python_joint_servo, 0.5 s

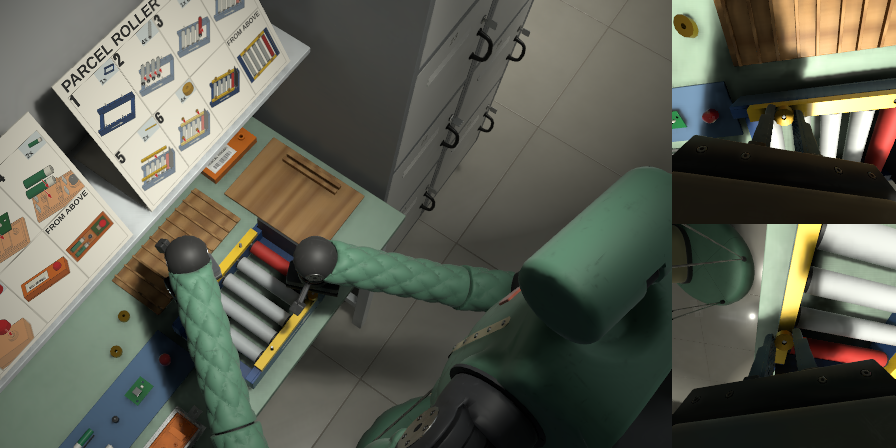R joints 4 6 -38 114 7 -113 100, 504 29 81, 0 -1 -100, 86 51 0, 25. L joints 17 22 -27 102 27 -105 16, 690 199 81, 1 0 -100, -24 -97 0, 25. Torso joints 933. Base. Camera 129 505 1742, 25 -35 -90, -75 -66 5
right.servo_j([0.068, 0.106, -0.660, 1.997, 0.126, -1.978, 1.739])
right.gripper.move(0.025)
left.servo_j([0.298, 0.380, -0.468, 1.772, 0.475, -1.840, 0.285])
left.gripper.move(0.025)
torso.move(0.933)
base.move(0.000, 0.000, 0.000)

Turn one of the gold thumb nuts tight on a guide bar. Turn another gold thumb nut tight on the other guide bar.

right.servo_j([0.031, 0.057, -0.614, 1.995, 0.063, -1.975, 1.866])
right.gripper.move(0.014)
left.servo_j([0.323, 0.420, -0.517, 1.771, 0.521, -1.824, 0.129])
left.gripper.move(0.015)
base.move(0.000, 0.000, 0.001)
